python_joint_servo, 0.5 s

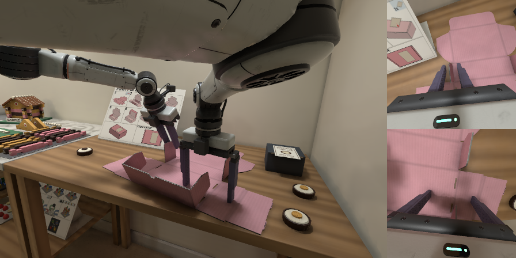R joints 93 21 -110 62 98 -71 39, 605 -168 16, 9 0 -100, 1 -100 0, 128. L joints 91 1 -107 42 81 -58 49, 727 54 68, 50 0 -87, 1 -100 0, 35. Torso joints 373. Base. Camera 181 -379 301, 83 51 -24, 53 -84 4
right.servo_j([1.624, 0.374, -1.919, 1.090, 1.715, -1.235, 0.689])
right.gripper.move(0.128)
left.servo_j([1.594, 0.016, -1.866, 0.733, 1.420, -1.016, 0.847])
left.gripper.move(0.035)
torso.move(0.373)
base.move(0.000, 0.000, 0.000)

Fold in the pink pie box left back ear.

right.servo_j([1.597, 0.367, -1.927, 1.077, 1.708, -1.208, 0.684])
left.servo_j([1.590, 0.013, -1.867, 0.727, 1.416, -1.010, 0.849])
left.gripper.move(0.020)
torso.move(0.372)
